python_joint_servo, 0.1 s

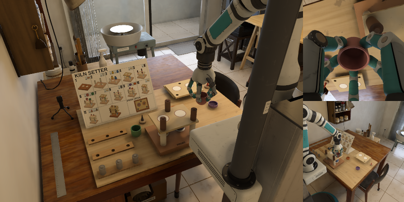R joints -2 0 137 -1 43 -20, 401 11 239, 0 -1 -100, 92 39 0, 45, tips 0 -32 146, 29 -9 145, 18 25 145, -17 24 145, -28 -9 145. Torso joints 740. Base. Camera -374 554 860, 77 -29 -57, -38 -93 -4
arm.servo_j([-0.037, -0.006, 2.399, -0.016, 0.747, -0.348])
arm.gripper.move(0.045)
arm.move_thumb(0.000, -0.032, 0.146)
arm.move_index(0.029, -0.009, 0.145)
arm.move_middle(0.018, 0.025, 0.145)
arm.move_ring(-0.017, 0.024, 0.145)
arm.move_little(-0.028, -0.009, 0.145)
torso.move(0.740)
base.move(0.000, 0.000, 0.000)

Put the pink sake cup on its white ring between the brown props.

arm.servo_j([-0.175, 0.005, 2.332, -0.005, 0.802, -0.211])
arm.gripper.move(0.030)
arm.move_thumb(0.000, -0.019, 0.141)
arm.move_index(0.013, -0.004, 0.138)
arm.move_middle(0.010, 0.010, 0.138)
arm.move_ring(-0.010, 0.011, 0.139)
arm.move_little(-0.014, -0.003, 0.139)
